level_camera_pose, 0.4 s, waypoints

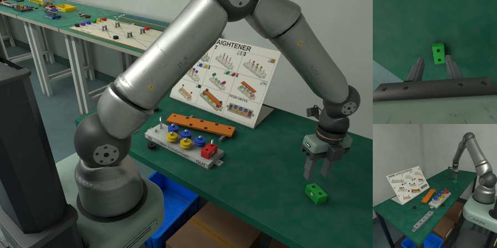R 360 543 607, -1 100 0, 96 1 28, 44. Base. Camera 627, 1 54 84, 100 -1 0
R590636402499600500596501528044 B500500500

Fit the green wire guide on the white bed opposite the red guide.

R593641400500600500595500532044
